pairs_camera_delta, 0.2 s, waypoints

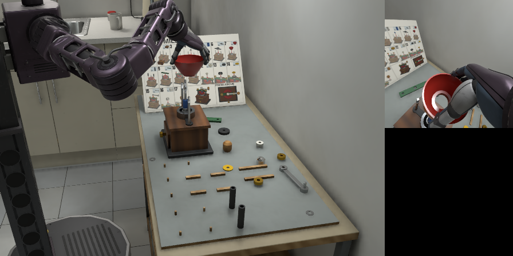R -11 -212 1173, -11 71 70, 93 -17 32, 81, tips 13 -14 102, 18 92 103, 4 90 105, -10 86 102, -23 84 88. Base. Camera 656, 0 -89 -46

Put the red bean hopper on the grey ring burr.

position x=-12 y=+16 z=+1 rotation rx=+0.9 ry=-0.6 rz=+1.2 grip=-4 thumb thumb_x=-2 thumb_y=+10 thumb_z=+2 index index_x=-2 index_y=-13 index_z=+4 middle middle_x=+1 middle_y=-7 middle_z=+1 ring ring_x=+0 ring_y=-4 ring_z=+1 little little_x=+0 little_y=+0 little_z=+0 | base forward=+0 left=+0 turn_left=+0.0
